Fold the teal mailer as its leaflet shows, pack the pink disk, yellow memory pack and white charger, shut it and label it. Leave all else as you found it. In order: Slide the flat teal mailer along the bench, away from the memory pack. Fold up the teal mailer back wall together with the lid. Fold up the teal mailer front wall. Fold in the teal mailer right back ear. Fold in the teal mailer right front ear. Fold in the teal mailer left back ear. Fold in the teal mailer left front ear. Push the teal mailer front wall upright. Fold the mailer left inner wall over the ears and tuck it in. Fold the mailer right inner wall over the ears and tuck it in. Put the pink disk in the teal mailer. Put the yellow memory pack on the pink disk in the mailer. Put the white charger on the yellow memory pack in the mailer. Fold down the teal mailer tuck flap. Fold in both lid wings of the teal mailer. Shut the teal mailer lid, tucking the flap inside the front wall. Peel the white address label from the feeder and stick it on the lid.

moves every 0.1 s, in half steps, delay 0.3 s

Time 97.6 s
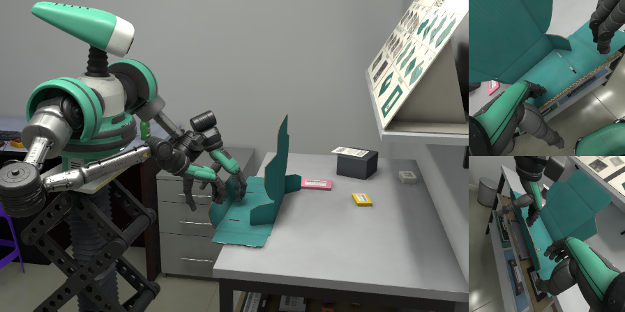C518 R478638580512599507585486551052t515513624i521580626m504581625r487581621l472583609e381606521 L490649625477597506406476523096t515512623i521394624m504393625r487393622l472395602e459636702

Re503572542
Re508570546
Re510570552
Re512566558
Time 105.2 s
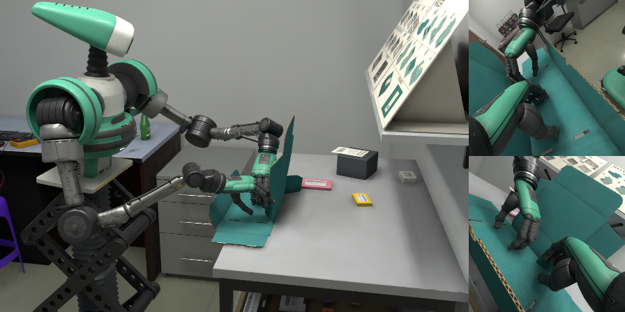C518 R512648597545588516582452531026t515526624i521567625m504567625r487568621l472570609e395647562 L518655631496600501522500597063t515492625i521414625m504414625r487414622l472412609e470623709

R442460478494474507500 Lm499494502
R426482486492474512500
R415496491489474515500e460476464
R411502492487476516500
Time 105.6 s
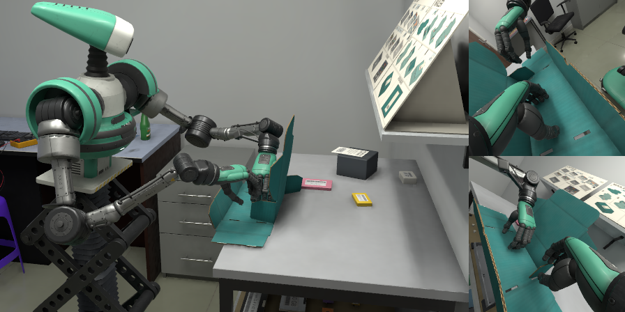C518 R504636590540588524574453548026t515526624i521567625m504568625r487568621l472570609e393640548 L518655631496600501522500597063t515492625i521414625m504415625r487414622l472412609e470623709

R410504495487476516500
R410504495487474516500 Lm499494502
R414506495487476516500
R424512498489478515500
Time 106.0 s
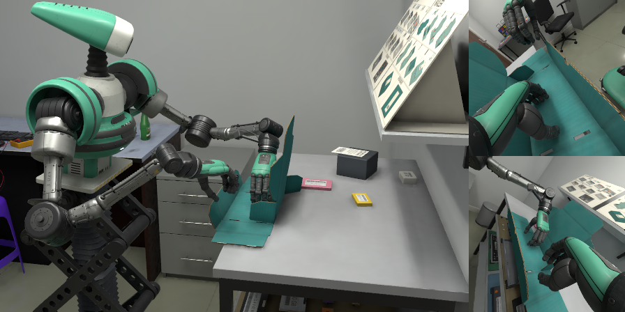C518 R484635588527594522568465564026t515526624i521567625m504568625r487568621l472570609e383634541 L518655631496600501522500597063t515492625i521414625m504415625r487414622l472412609e470623709

R452528499492486512500 Lm499493501
R482542498
R497550499
R502552499
